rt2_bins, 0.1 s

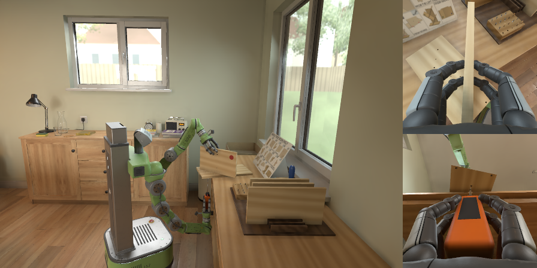R 481 -192 522, 1 2 100, -49 -87 2, 30, tips 18 -22 146, 18 23 146, -18 26 146, -18 -24 145. L 510 -249 903, 33 -60 -73, -88 -48 0, 8, tips 19 10 146, 18 -14 146, -18 -14 145, -18 10 145. Base. Camera -367 -1579 1362, 49 85 -20, 87 -49 1

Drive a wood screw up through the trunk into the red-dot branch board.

0 128 127 129 128 128 128 226 128 128 128 128 128 127 128 128 128 128 128 127 128 128 126 128 128 128 255 128 128 128 128 128 128 128 128 128 128 128 129 128 128 128
